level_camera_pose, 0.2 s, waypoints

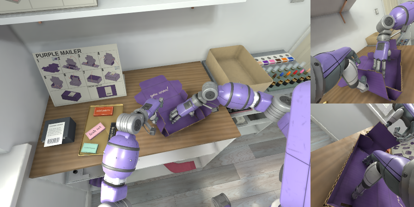R 147 731 412, -2 100 9, -95 1 -31, 96, tips 15 -12 123, 21 105 124, 4 107 126, -12 107 122. L 21 623 380, 33 92 22, -34 34 -88, 29, tips 16 -17 107, 16 -78 107, 6 -43 74, -10 -40 66. Base. Camera 1548, 0 82 57, 100 0 0
R537683353498600509405501469096t500500500i500500500m500500500r500500500 L505656345533592522466534412029t500500500i500500500m500500500r500500500 B500500500

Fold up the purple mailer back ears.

R537685353502600509405504469096t501500501i500501500m499507500 L497658341529593521465531411029t501501500m500500501r501500500
